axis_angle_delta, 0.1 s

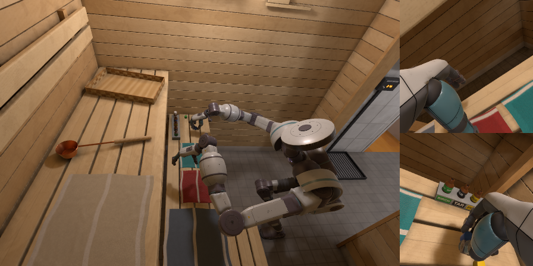R 725 -551 68, 1 -1 -100, 96 -29 1, 16, tips 22 40 153, 30 76 154, 6 77 154. L 814 -105 167, 0 0 -100, -100 0 0, 119, tips 22 14 152, 30 -130 154, 6 -130 154. Base. Camera 867 707 1230, -10 -71 -69, -99 4 11

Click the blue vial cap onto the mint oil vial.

right position: 2.9 -1.7 2.3; rotation: 0.64 0.77 -0.08 0.1; gripper: 0.2; thumb: 0.1 1.2 -0.4; index: -0.1 -0.7 -0.2; middle: 0.0 -0.5 -0.2
left position: 0.0 0.0 0.0
base: 0.0 0.0 0.0
